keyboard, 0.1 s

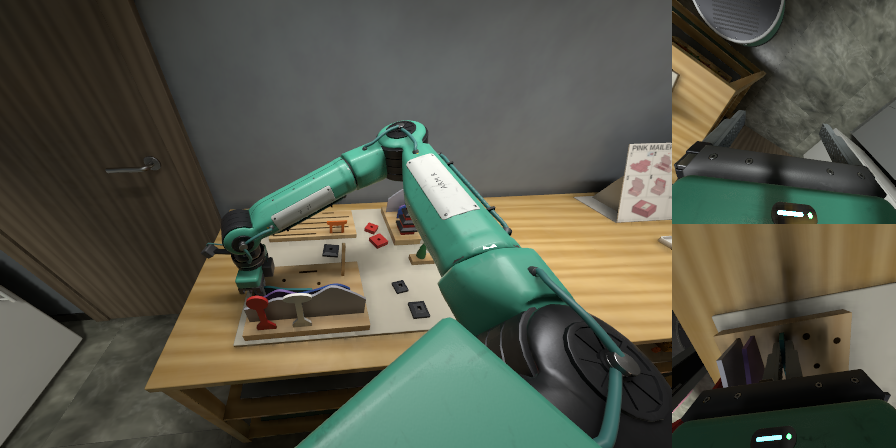R -192 508 343, 0 100 0, -9 0 100, 6. L -513 311 20, 0 100 0, -82 0 -57, 110. Base. Head -34 39. Camera 566, 0 63 78, 100 0 0

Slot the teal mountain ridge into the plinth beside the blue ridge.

R> f1 z15
